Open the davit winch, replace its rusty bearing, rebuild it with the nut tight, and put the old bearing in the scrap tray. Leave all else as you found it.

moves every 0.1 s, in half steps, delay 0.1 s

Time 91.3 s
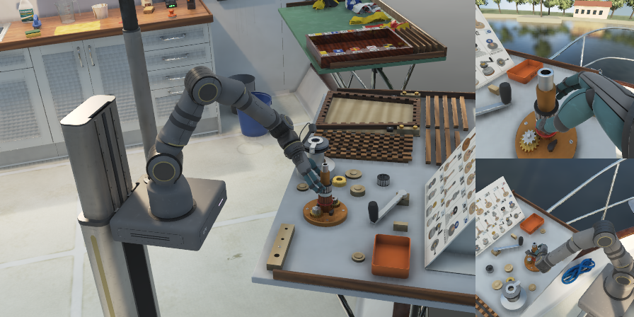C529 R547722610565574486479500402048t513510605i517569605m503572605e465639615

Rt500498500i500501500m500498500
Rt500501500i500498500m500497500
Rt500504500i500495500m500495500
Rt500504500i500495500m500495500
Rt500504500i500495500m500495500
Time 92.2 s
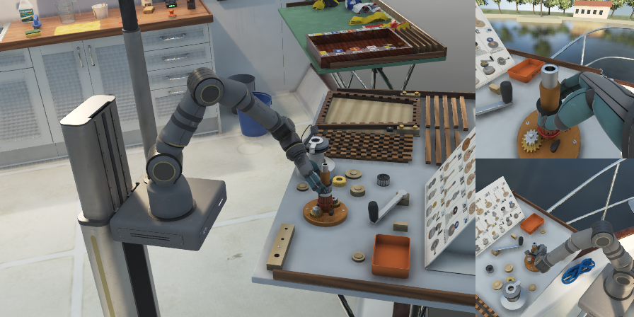C529 R548723610566574486479500402037t513513605i517562606m503563606e467640615

Rt500511498i500495499m500498499
Rt501513498i500493499m500497499
Rt501511498i500493499
Rt501512498i500491498m500495499
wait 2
R499470497
R501442498
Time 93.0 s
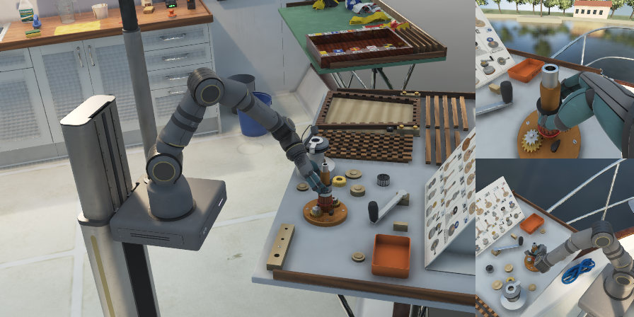C529 R548723610565574486479500402035t513515605i518562605m503563605e467641615

R501410498
R501396498
R501388498
R504390502500498500500
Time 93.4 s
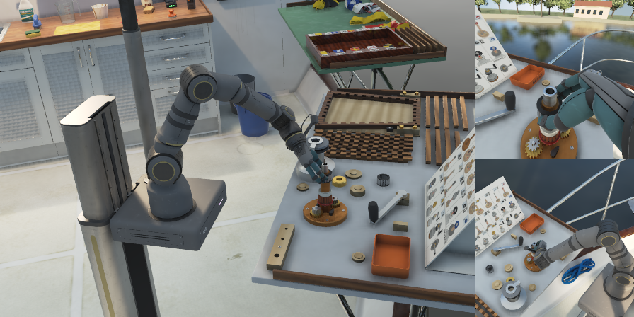C529 R548712610566574486479500402035t513515605i518562605m503563605e461637614

R518420514500486500500
R535456526500474500500
R550490537500462500500
R558508542500456500500
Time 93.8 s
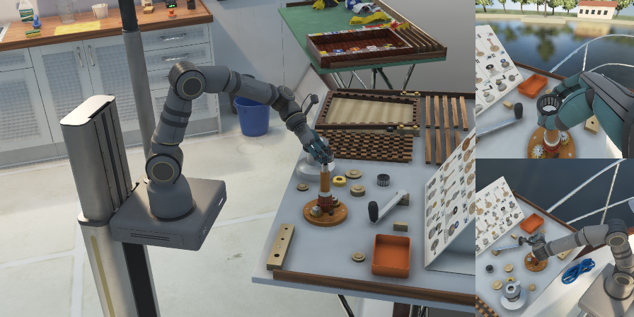C529 R550698612566574490485500401035t513515605i518562605m503563605e455634614

R561518546500452500500
R558524547500452500500
R556530546503452499500
R554538543503454499500
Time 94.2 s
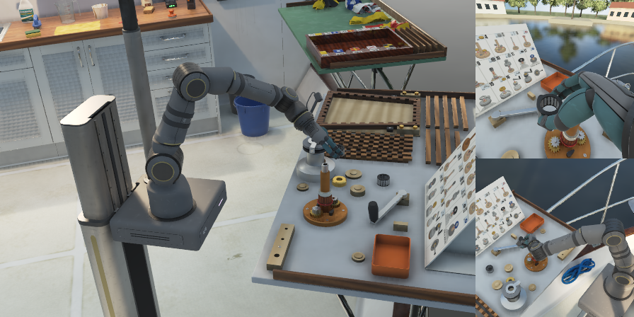C529 R559700620566575506510499401035t513515605i518562605m503563605e458636614

R554556543503462499500
R554576543500474500500
R552598542
R546612539
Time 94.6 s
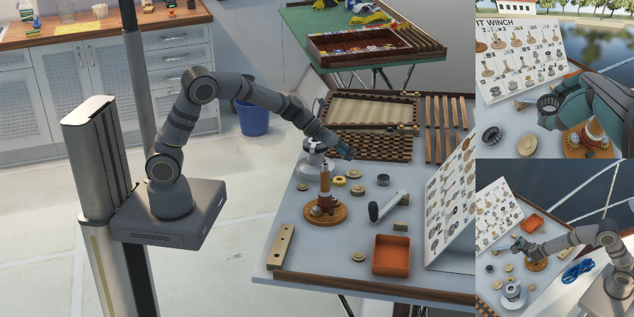C529 R568708628563574522532500405035t513515605i518562605m503563605e464639613

R539618532
R531616529
R524598521
R516580513
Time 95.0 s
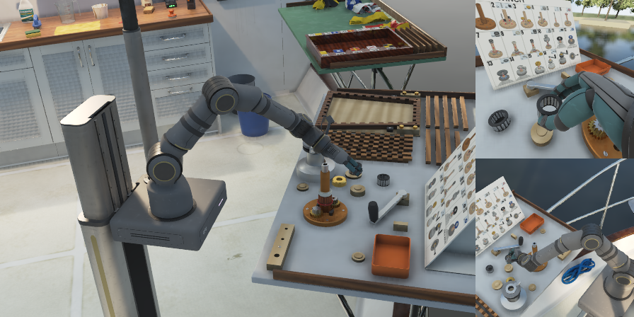C529 R575726634562575523534500406035t513515605i518562605m503563605e477649617

R508562506
R504552502
R500534500
hold
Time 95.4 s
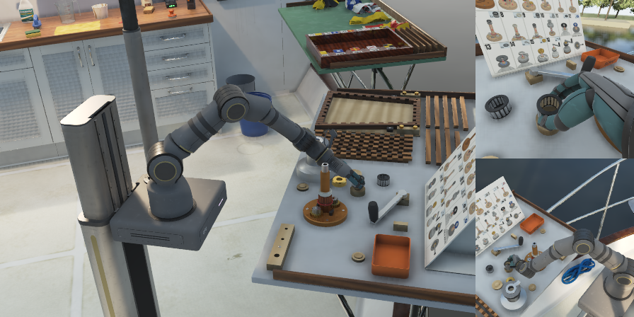C529 R578738636563575523534500406035t513515605i518562605m503563605e483657620

hold
hold
hold
Rt501509498i499494499m500497499
Rt500503500i500498500m500499500
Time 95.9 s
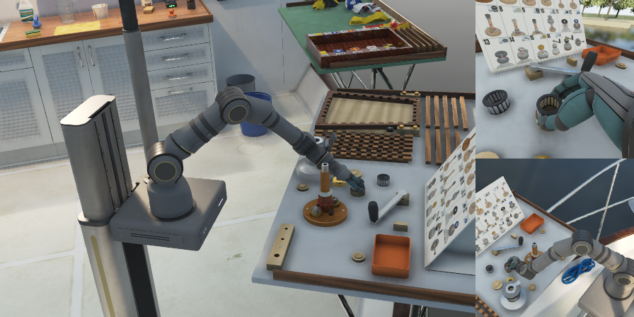C529 R577741636563574523534500406035t513514605i517562605m503562605e484658620

Rt500499500i500501500m500501500
Rt500499500i500501500m500502500
Rt500499500i500502500m500502500
Rt500498500i500503500m500503500
Rt500496500i500505500m500505500
hold
Rt500498500i500503500
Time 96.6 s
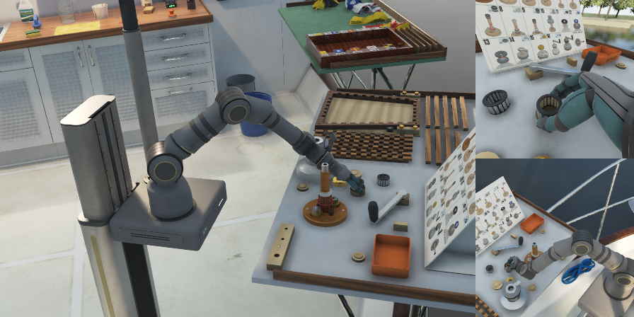C529 R577741636563574523534500406043t513511605i518566605m503566605e484658620

hold
R497496497t500498500i500503500m500502500
R482478492i500503500m500503500
R461456485
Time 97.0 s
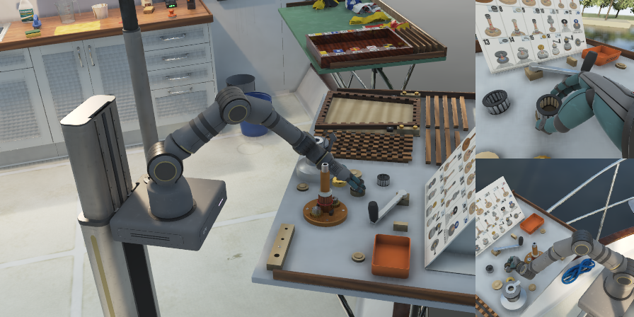C529 R577741636563575523534500406049t513508605i518570605m503570605e484658620

R437436480500508500500t500497500i500503500m500503500
R420430479500518500500i500503500
R410434481500530500500
R407440484500540500500
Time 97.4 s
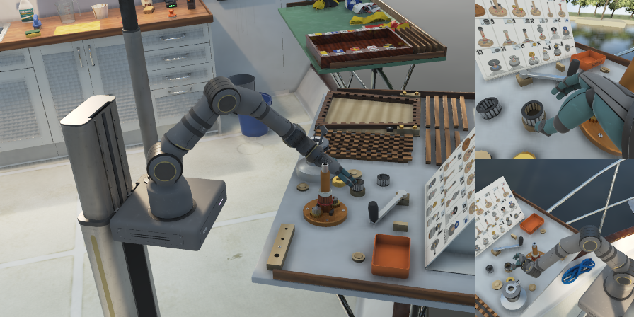C529 R567731633564574520529500404055t513506605i518573605m503573605e477649618

R403446487500546500500
R403448489499550502500
R408452487499550502500
R415458481499548502500
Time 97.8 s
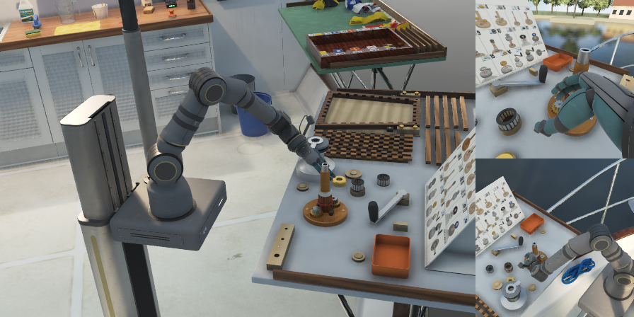C529 R552722630567574503505500400056t513505605i518574605m503573605e468642619

R427468462500542500500
R443482441500534500500
R468502417500522500500
R498522403t500501500i500498500m500499500
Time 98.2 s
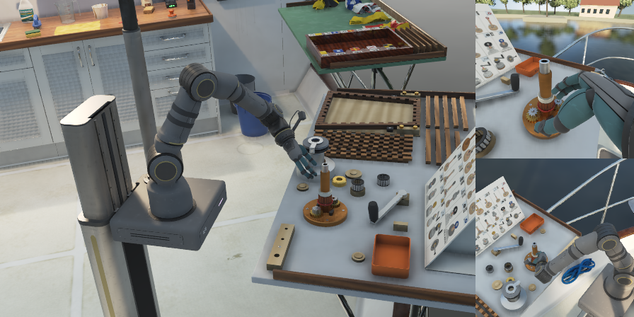C529 R540717624566574488482500402056t513505605i518574605m503573605e462638619

R523540416t500504500
R539552440t500501500m500498500
R542552468t500501500i500499500
R538544483t500505500i500496500m500497500
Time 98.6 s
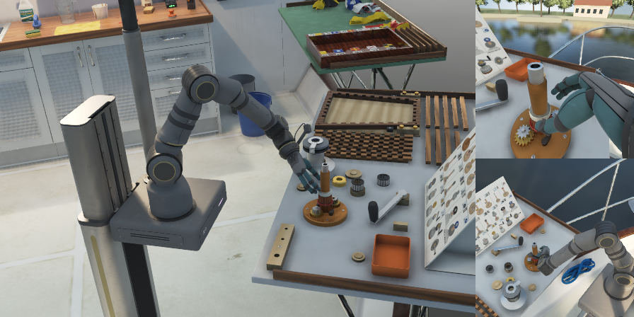C529 R544724611566574486479500402052t513507605i518572605m503572605e463639616

R525528491t500500499i500499500m500499500
Rt500505500i500497500m500498500
Rt500499500i500500499m500499500
Rt500502500i500497500m500497500
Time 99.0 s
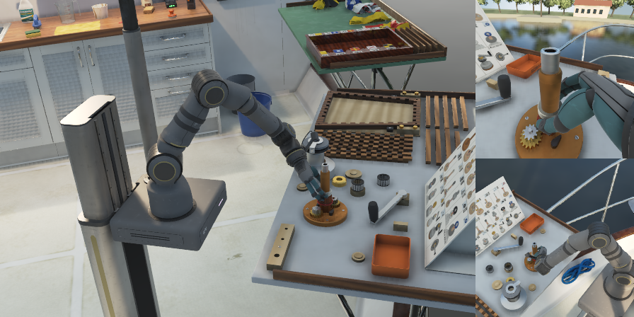C529 R548728610566574486479500402047t513510604i518569605m503570605e469642616

Rt500504500i500495500m500495500
Rm500495500
Rt500504500i500495500m500495500
Rt500504500i500495500m500495500
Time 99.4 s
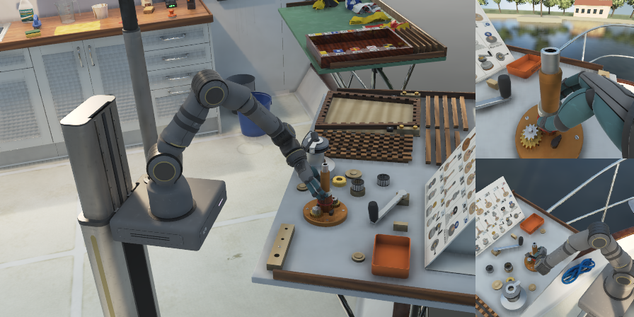C529 R548728610566574486479500402039t513513605i518565605m503565605e469642616

Rt500504500i500495500m500495500
Rt500501500i500499500m500499500
Rt500505499i500498499m500499499
Rt500509499i500495499m500497499
Rt501511498i500494499
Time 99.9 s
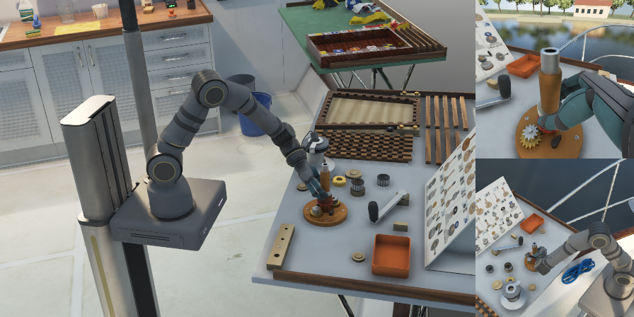C529 R548728610566574486479500402036t513515605i518563605m503563605e469642616

hold
Rt501511498i500492499m501495499
Rm501494499
hold
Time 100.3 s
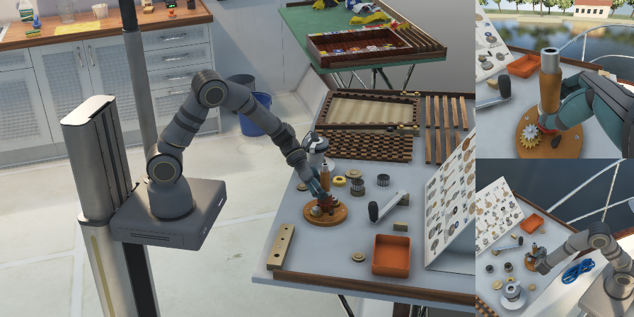C529 R548728610566574486479500402034t513516604i518562605m503563605e469642616

hold
R501468498
R501436498
R501402498
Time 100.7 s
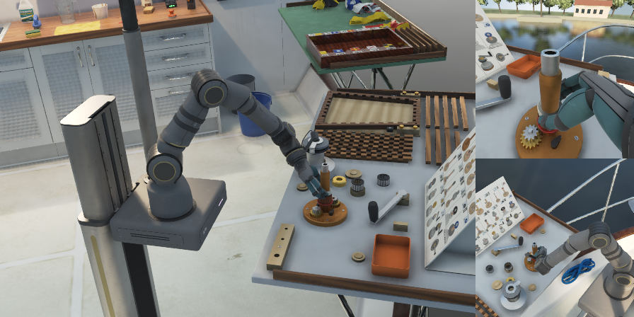C529 R548726610566574486479500402034t513516604i518562605m504563606e469642616

R499388497
R499380497
R495384502
R466412518500496500500
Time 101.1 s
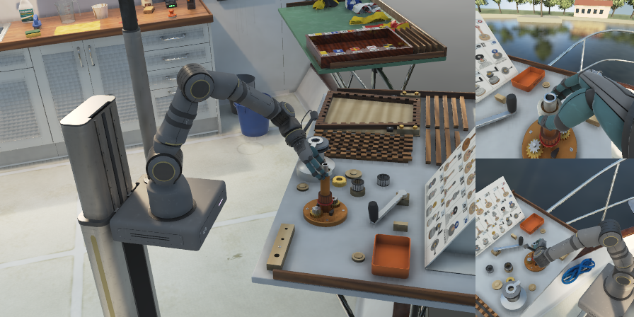C529 R548708610566574486480500402034t513515604i518562605m504562606e460637615

R437454540500492500500
R429512565500488500500
R442558580499486502500
R467592588499486502500
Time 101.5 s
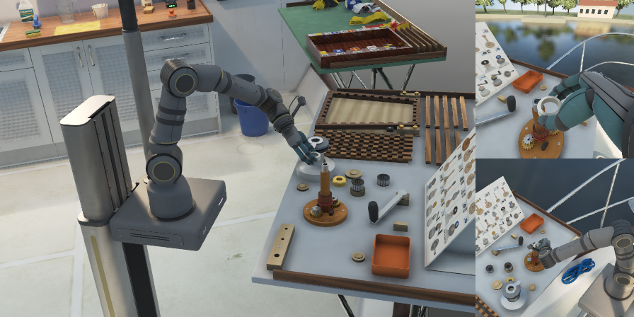C529 R539702617567574489484500401034t513515604i518562605m504562606e449633615

R483608591499486502500
R489612591500486500500
R492612590502486501500
R492610590502486501500
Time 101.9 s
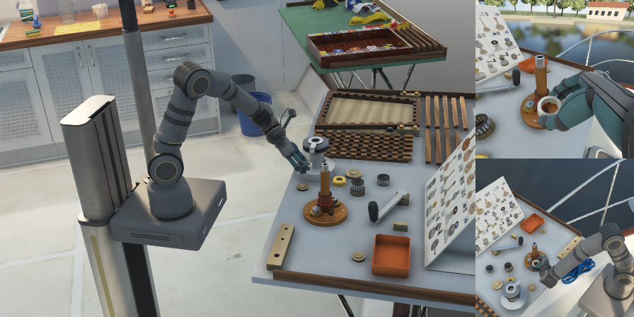C529 R535719632567574494492499400034t513515604i518562605m504562606e458636619

R492608586502488501500t502511498
R494596569500490500500
R496582550500492500500
R496568529
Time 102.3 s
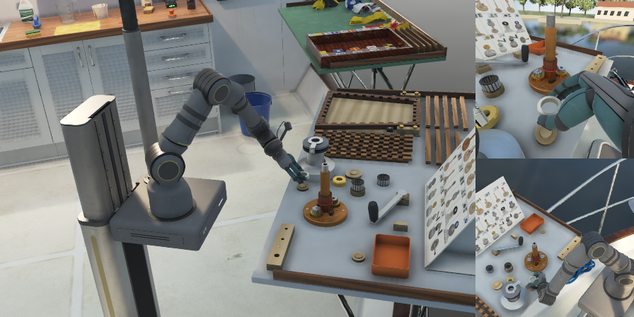C529 R534736646567574498498499400034t514515604i518562605m504562606e470645627

R498556514e521532527
R498536504
R500518500
hold
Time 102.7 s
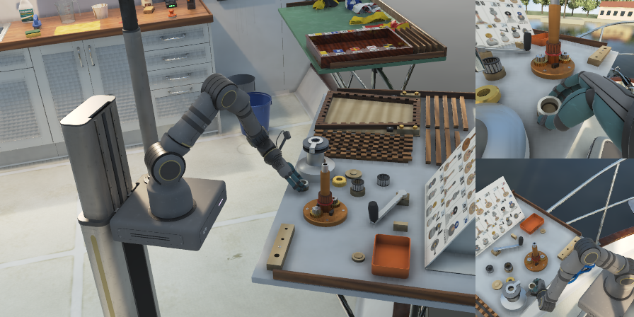C529 R534745649567574499500500400034t514515604i518562605m504562606e475652632

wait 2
Rt500509499i499495499m500497499
Rt500503500i500498500m500499500
Rt500499500i500501500m500501500
Rt500499500i500501500m500501500
Rt500498500i500502500m500502500
Rt500498500i500502500m500502500
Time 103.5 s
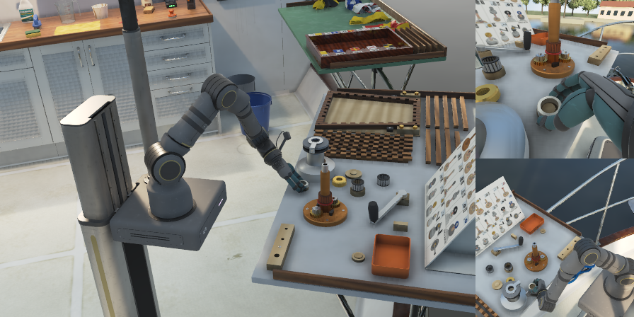C529 R534745649567574500500500400037t514514605i518563605m503563606e475652633

Rt500495500i500505500m500506500
Rt500497500i500505500
Rt499498500m500503500
hold
